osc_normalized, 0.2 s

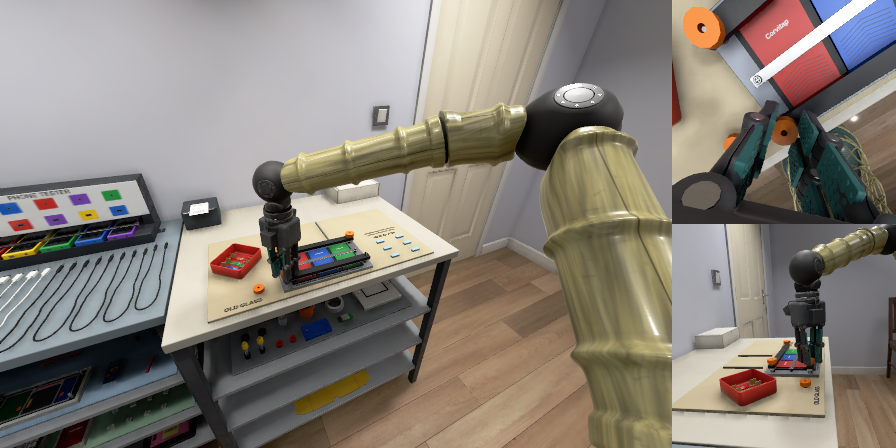R 633 99 65, -1 0 -100, -53 -85 0, 23. Camera 141 -5 474, 87 -4 -50, -5 -100 0

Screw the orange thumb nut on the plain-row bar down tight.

[0.000, 0.000, 0.000, -0.001, -0.001, -0.397, 0.74]
